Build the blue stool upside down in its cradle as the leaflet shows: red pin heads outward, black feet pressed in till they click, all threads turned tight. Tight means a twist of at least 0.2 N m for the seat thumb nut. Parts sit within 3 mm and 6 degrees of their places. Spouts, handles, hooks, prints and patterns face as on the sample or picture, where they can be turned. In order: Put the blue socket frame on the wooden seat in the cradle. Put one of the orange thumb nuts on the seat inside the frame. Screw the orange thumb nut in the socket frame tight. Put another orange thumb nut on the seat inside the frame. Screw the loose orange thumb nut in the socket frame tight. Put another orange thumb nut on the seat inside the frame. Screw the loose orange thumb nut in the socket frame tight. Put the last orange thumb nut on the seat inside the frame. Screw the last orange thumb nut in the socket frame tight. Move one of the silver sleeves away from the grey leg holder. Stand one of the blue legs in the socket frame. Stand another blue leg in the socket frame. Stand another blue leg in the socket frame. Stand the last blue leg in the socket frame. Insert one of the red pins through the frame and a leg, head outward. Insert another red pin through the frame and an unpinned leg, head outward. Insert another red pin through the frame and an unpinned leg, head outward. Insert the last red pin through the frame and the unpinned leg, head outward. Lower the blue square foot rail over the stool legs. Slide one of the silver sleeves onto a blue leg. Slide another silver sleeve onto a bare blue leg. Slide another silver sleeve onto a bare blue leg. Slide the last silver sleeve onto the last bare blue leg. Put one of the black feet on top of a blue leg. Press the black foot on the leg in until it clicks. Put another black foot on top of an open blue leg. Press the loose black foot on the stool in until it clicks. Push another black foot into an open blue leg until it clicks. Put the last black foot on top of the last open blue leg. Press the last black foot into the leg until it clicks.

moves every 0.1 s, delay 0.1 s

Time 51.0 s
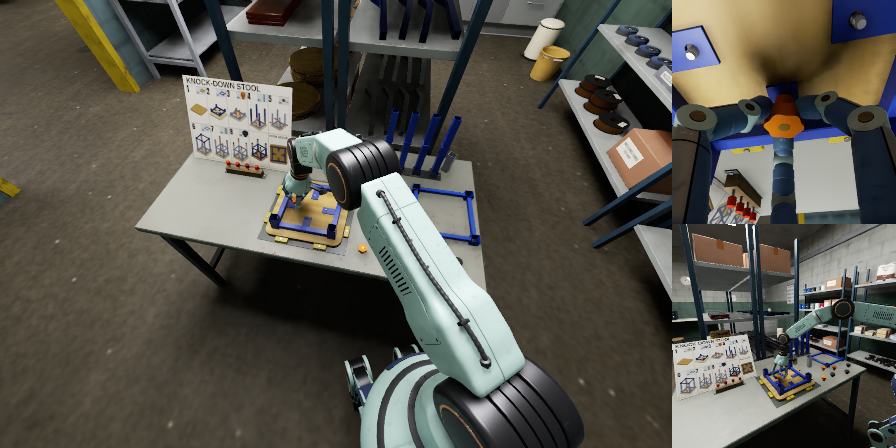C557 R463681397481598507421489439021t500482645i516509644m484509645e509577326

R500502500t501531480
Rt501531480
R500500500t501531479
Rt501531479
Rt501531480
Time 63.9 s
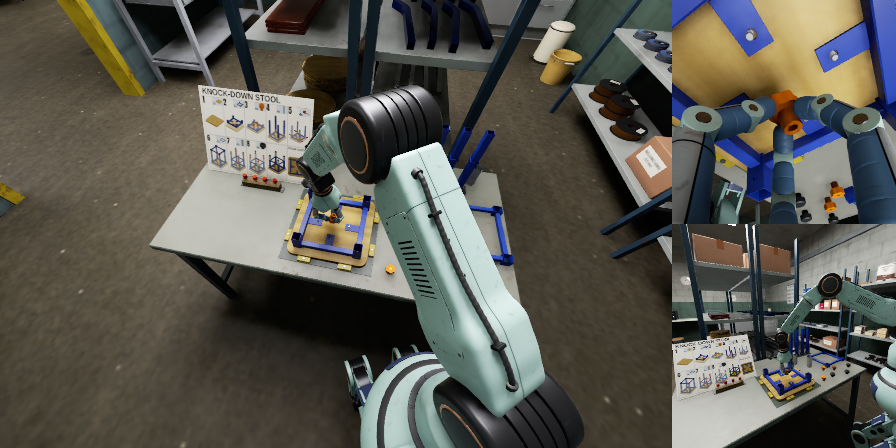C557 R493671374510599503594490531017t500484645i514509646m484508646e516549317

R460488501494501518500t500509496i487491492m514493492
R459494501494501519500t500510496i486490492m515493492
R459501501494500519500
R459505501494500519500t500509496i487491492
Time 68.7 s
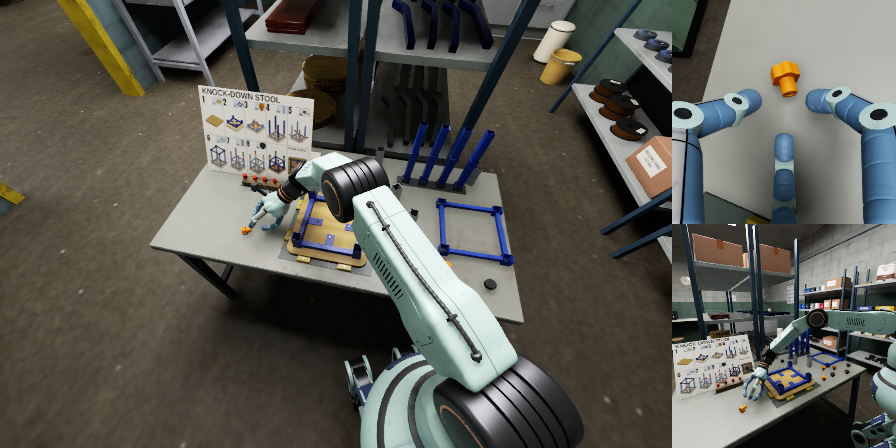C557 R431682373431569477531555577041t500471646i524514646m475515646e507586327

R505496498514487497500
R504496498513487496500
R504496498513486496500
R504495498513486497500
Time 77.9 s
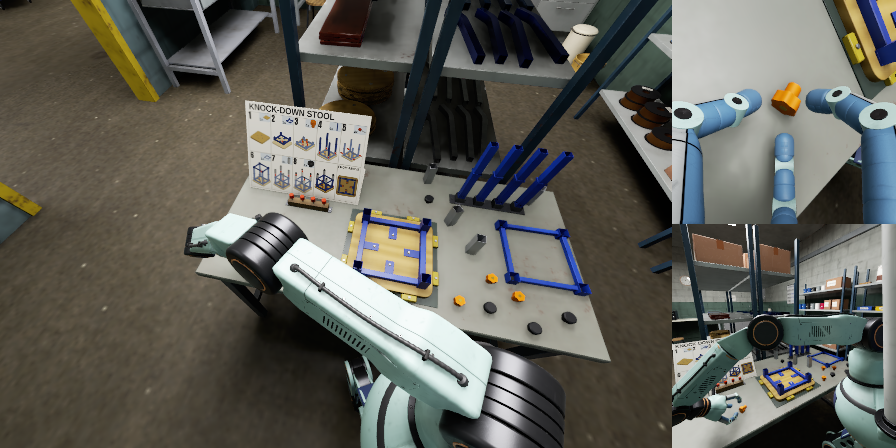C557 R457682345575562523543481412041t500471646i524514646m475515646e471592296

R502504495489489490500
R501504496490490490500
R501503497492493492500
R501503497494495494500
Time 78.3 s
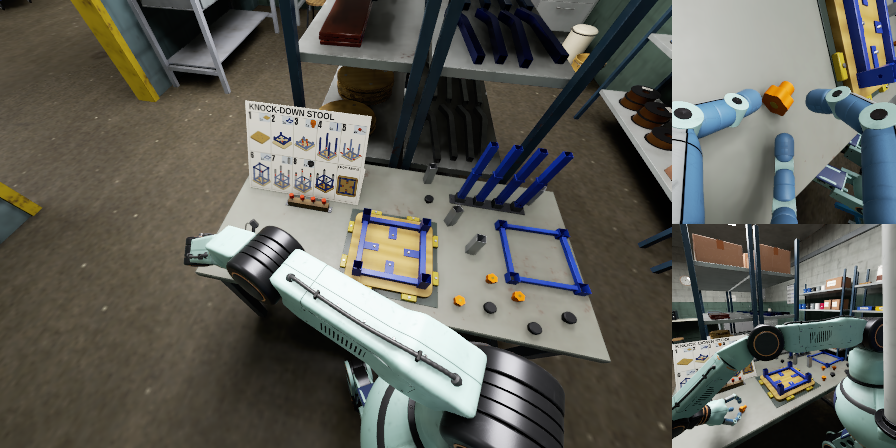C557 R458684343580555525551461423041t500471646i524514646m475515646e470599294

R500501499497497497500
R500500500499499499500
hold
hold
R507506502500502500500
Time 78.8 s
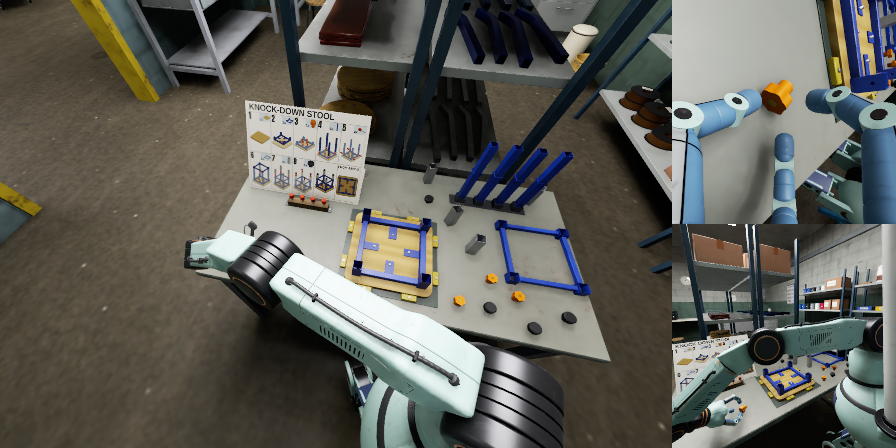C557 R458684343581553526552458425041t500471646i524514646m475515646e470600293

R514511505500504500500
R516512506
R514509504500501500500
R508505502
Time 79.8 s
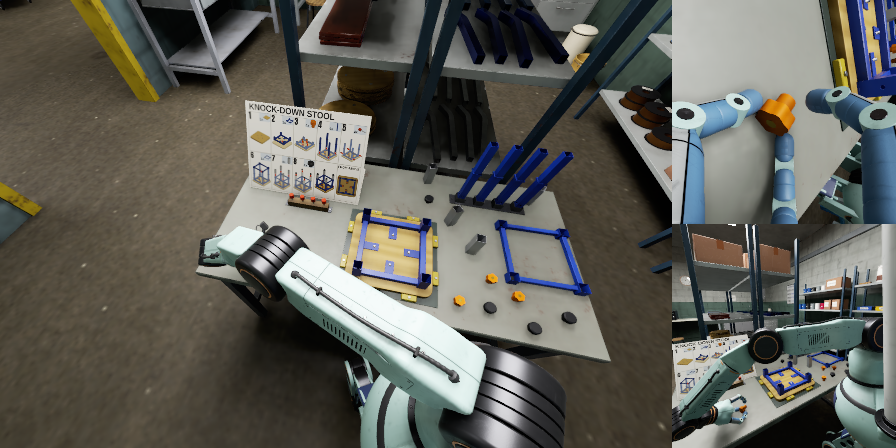C557 R465689345582553523549458424037t500474647i523513646m477513647e472601297

Rt500508496i490495495m510494495
Rt500516490i481489487m522484484
Rt500524485i474485479m531478475
Rt500522488i479489486m526481481
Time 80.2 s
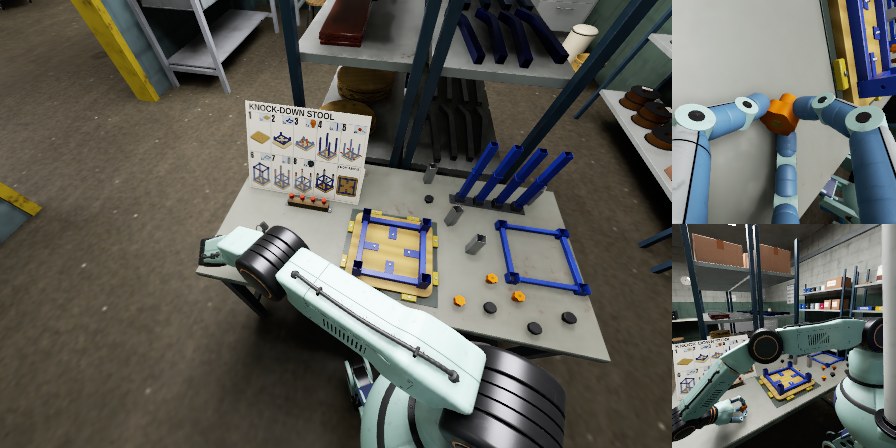C557 R465689345582553523549458424023t500479645i514507643m483513645e472601297

Rt500521489i481491488m523482484
R500499500m523481483
R500491500i480491488
R500481500
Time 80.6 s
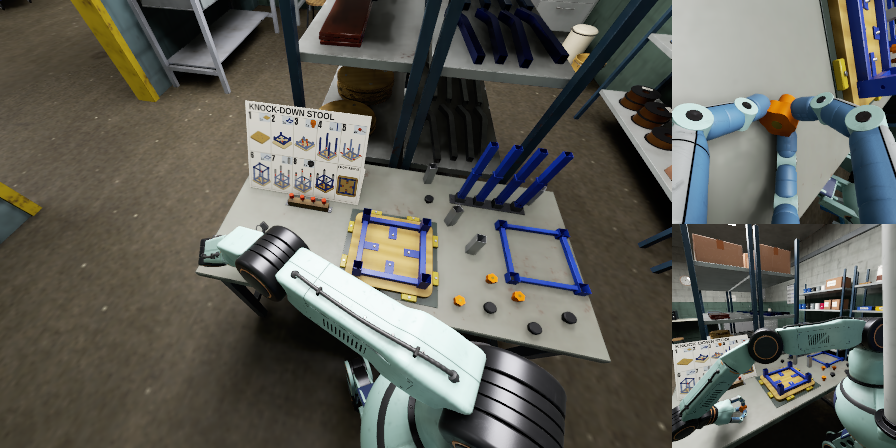C557 R465688345582553523549458424022t500479645i514507643m483513645e472599297

R500475500
R500475500
R500477500i480492488m522480483
R500480500
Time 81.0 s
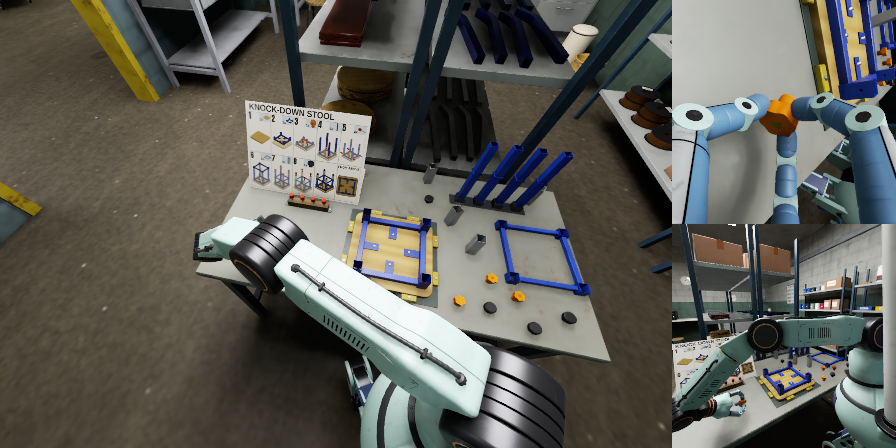C557 R465678345582553523549458424022t500479645i514507643m483512645e472589297

R500487500
hold
Ri481492488m523479482
hold
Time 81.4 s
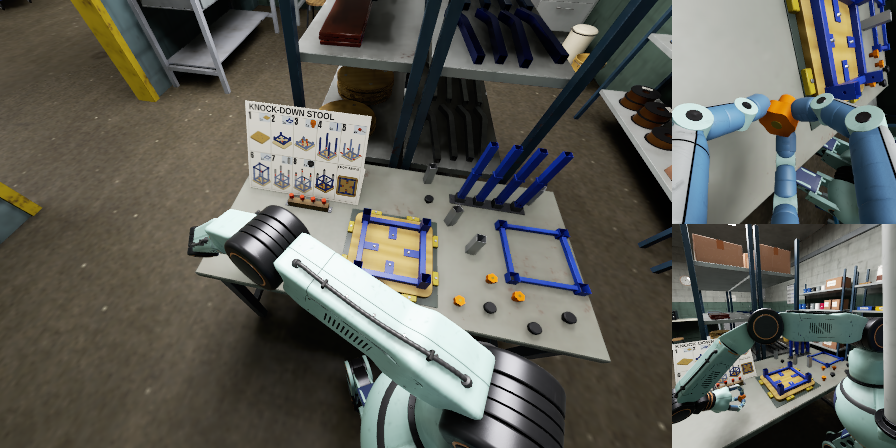C557 R465674345582553523549458424022t500479645i513507643m483512645e473587297

R500500501500501500500
R500498504502501503500
R500495508504502507500
R501491512506503511500
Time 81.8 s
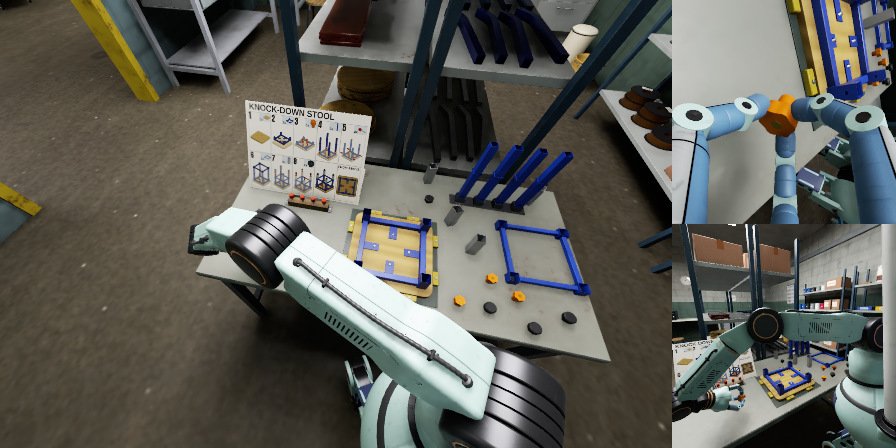C557 R465673347579556523549462422022t500479645i513507643m483512645e474584298

R502489515508504513500i481492489m522478482
R502489517509504515500
R501489518508505516500
R501489518507505516500
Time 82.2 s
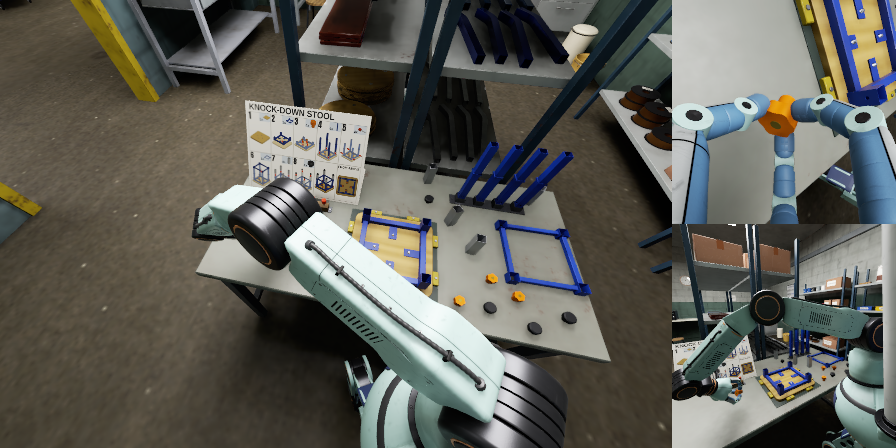C557 R465669354567569526550483415022t500479645i512507643m481511645e479571300

R501490519507506516500i483492490m524479482
R502491519507506516500
R502491519507506516500
R503493520506507516500
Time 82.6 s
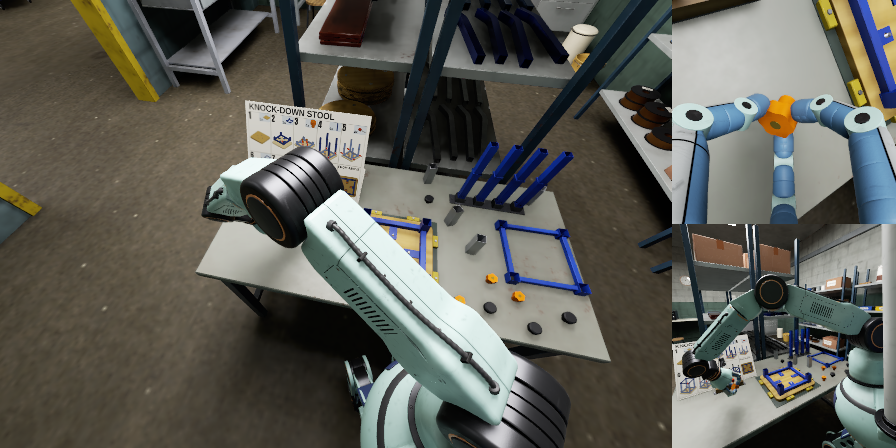C557 R466665362552580529544504410022t500479645i512507643m481511645e487560303

R502495520505507516500
R502497520504507516500
R502497519504507515500
R502499515503506512500
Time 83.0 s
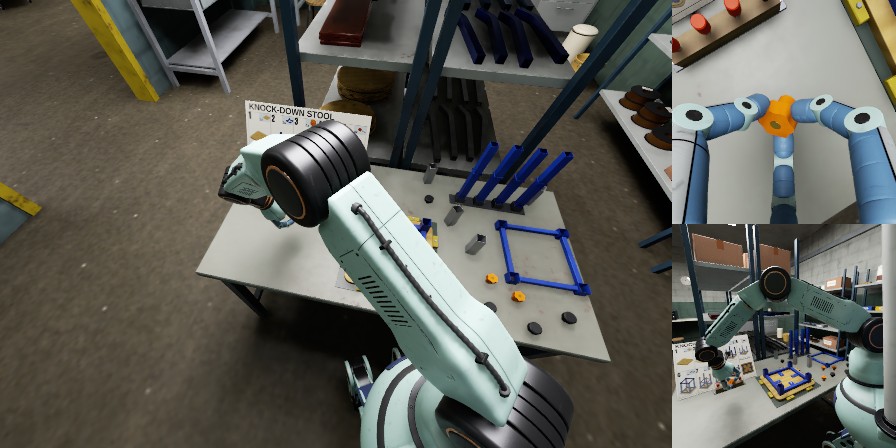C557 R466663371535589530531519407022t500479645i512507643m481511645e494554306

R502500511502504509500t500522488i484492490m525479481
R501500506501502505500
hold
hold
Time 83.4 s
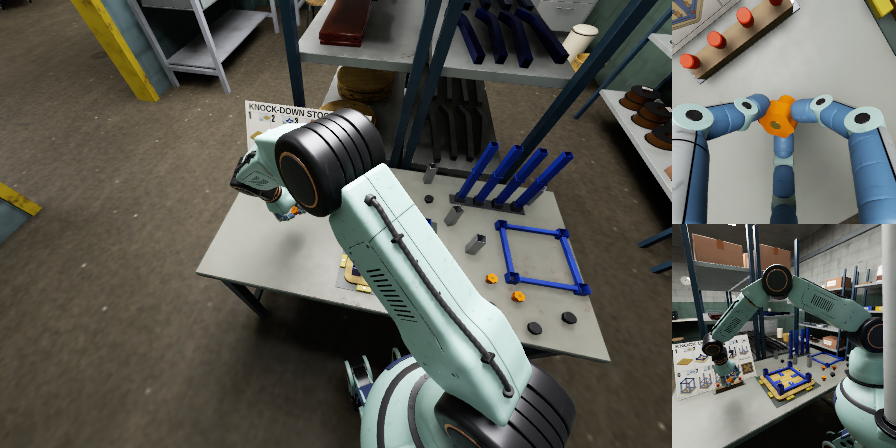C557 R467663374529591530526523406022t500479645i512507643m481511645e497553307

Ri485492491
hold
B497497500
B493493500
B488488500
B483482500
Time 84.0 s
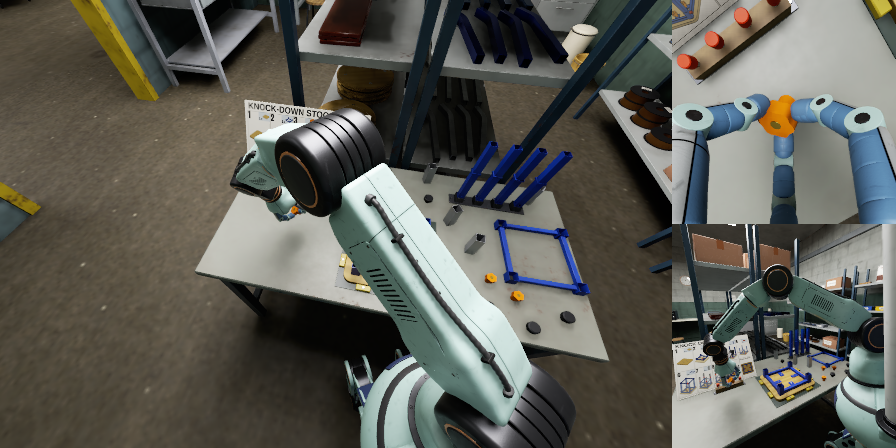C557 R467664374529591530526523406022t500479645i512507643m481511645e498553306

B478478500
B474474500
Ri486492492m525479480 B470470500
B468468500
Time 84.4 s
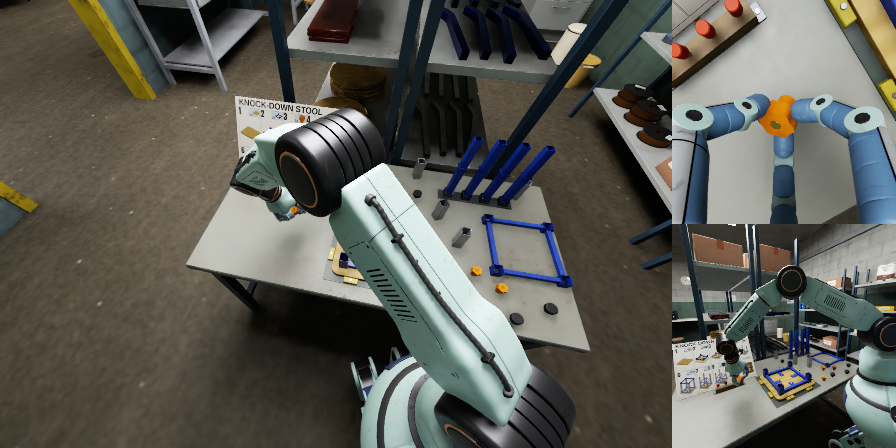C557 R467664374529591530526523406022t500479645i512507643m481511645e499553305

B466466500
B464465500
B463463500
B464463500
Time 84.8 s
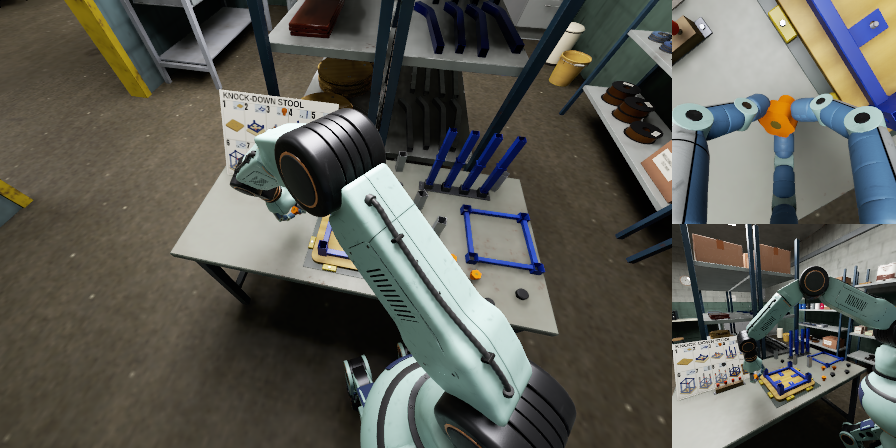C557 R467664374529591530526523406022t500479645i513507643m482511645e499553305

B464464500
B465465500
Rt499523487i486493492 B467467499
B470470499
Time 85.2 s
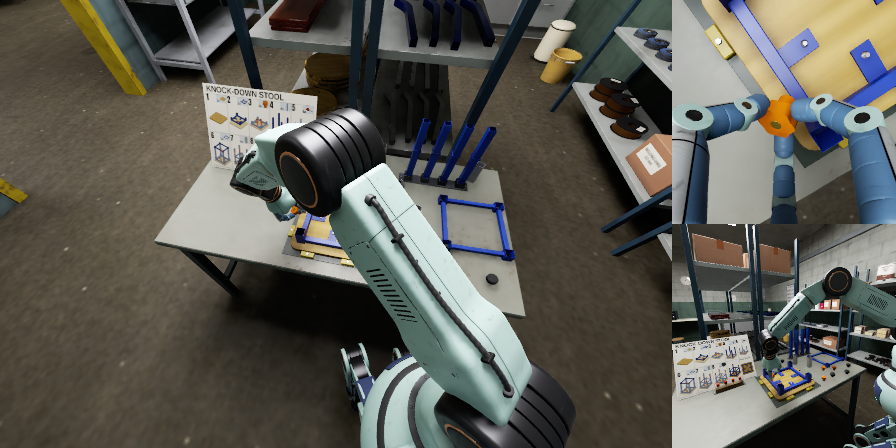C557 R467663374529591530526523406022t500479645i513507643m482511645e499553306

B474474500
B477477500
B481481500
B486486500
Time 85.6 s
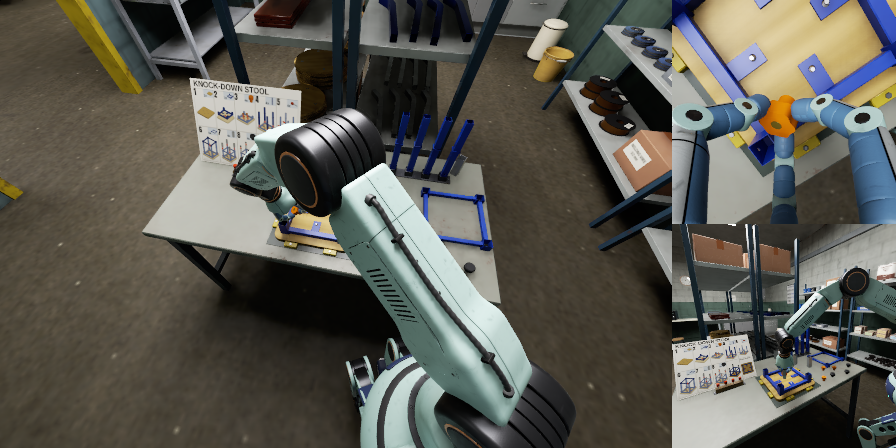C557 R467663374529591530526523406022t500479645i513508643m482511645e498553306

B492491500
hold
hold
Rt499523487i487493493m525478479
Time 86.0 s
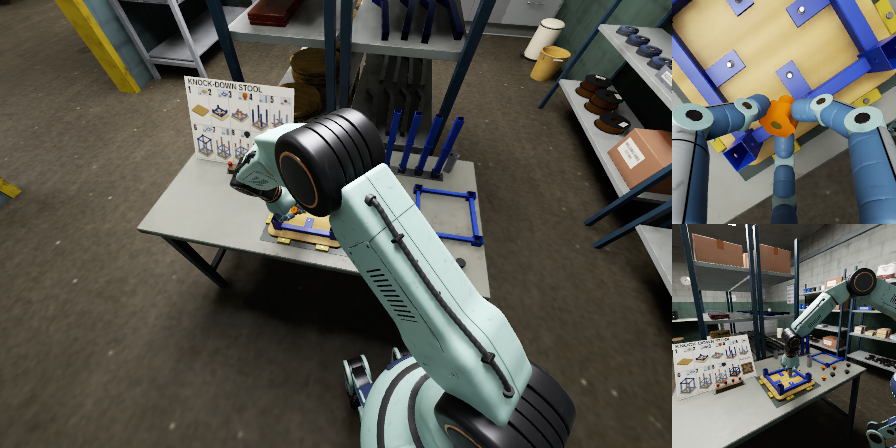C557 R466663374529591531526523406022t500479645i513508643m482511645e496553307

hold
hold
R501501505501502504500
R501502510502503508500
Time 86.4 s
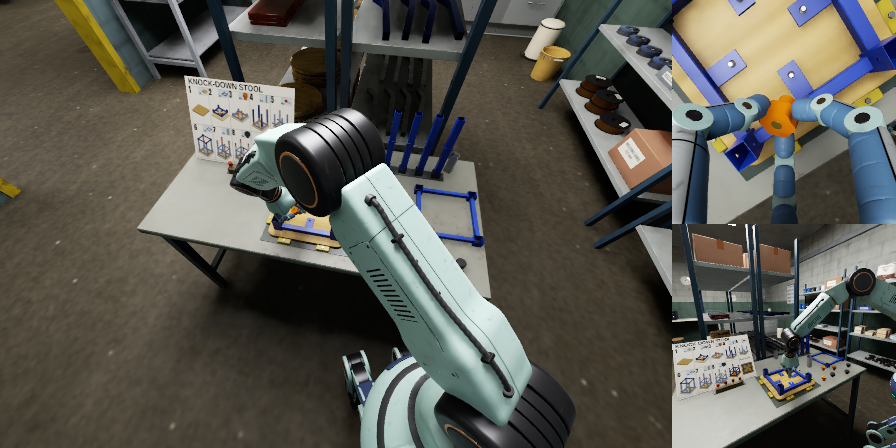C557 R467664374528591531526524406022t500479645i513508644m482511645e497552307

R502504514502505512500
R503506517501507515500
R502507518501508516500
R501508518500509517500t499524486i485492491m527477477
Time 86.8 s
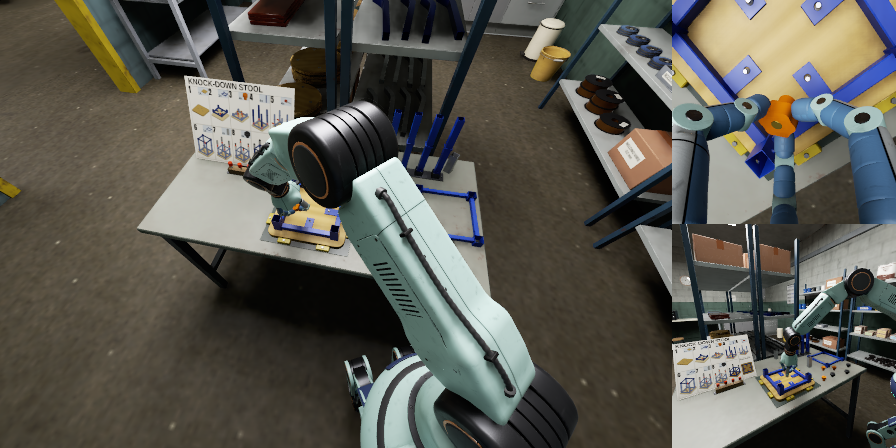C557 R467666380513594531512529405022t500479645i513508644m482511645e502552311

R501510518500509517500t499523487i487493493m525477479
R501512517499509516500t499526485i483491490m529476475
R501513516498509516500t499528482i480489487m532474471
R500513516498509517500t499528482m531475472
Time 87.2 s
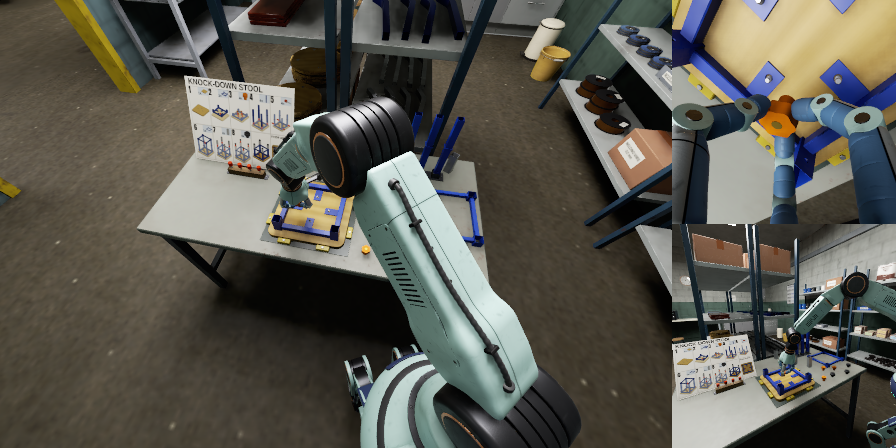C557 R467671388494595529492529405022t500479645i513508644m482511645e508555316

R501513515498508516500t499524486i486492492m527476477
R501512513498507515500t499526484i482490489m530475473
R500509510498506512500t499526484
R500506506498504508500t499523487i486493492m526476478
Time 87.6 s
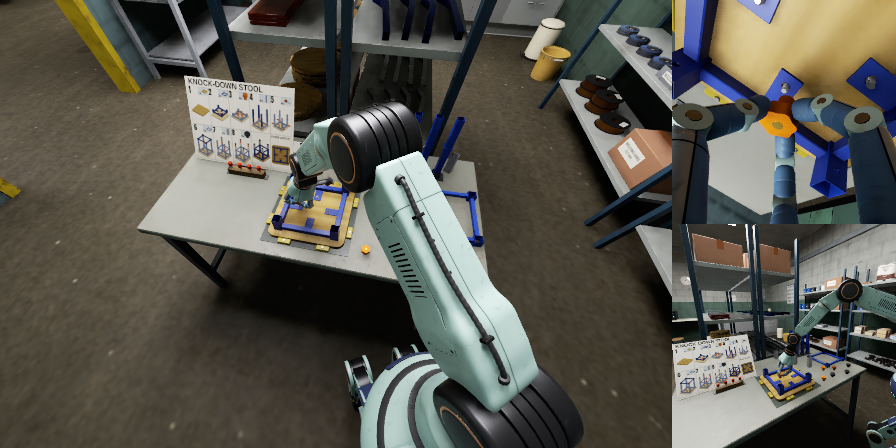C557 R467676394476593528475522406022t500480644i513508644m482511645e512559321

R500504503499502504500t499522488i488493493m525477479
hold
hold
hold
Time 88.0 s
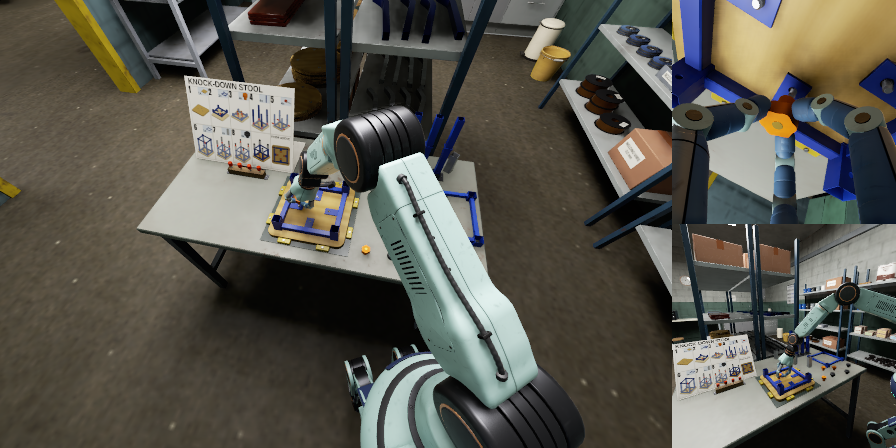C557 R466677395472592527472519406022t500480645i513508644m482511645e513560322

R497504500497500497500
R496508501494500494500
R497510501495500495500
R500508501
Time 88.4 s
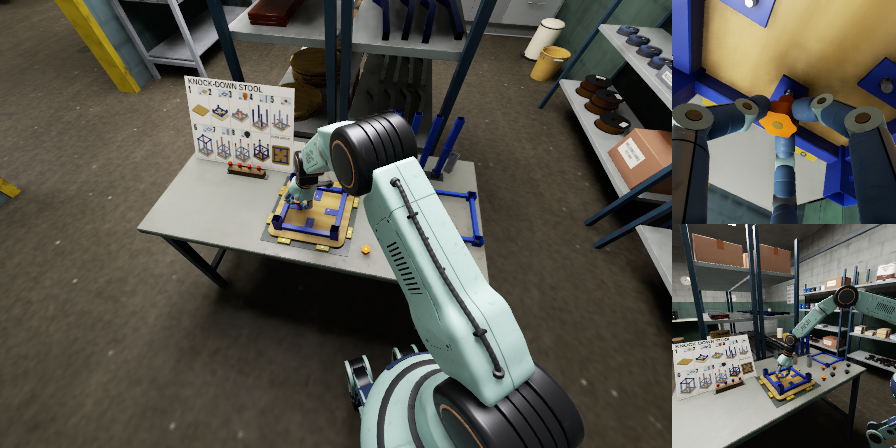C557 R466680395477595522473515405022t500480645i513508644m482511645e511565323

R501504500500500499500
R501502500t499524486i486492492m527475476
Rt499527484i482490489m531474472
Rt499522488i488494494m526476478
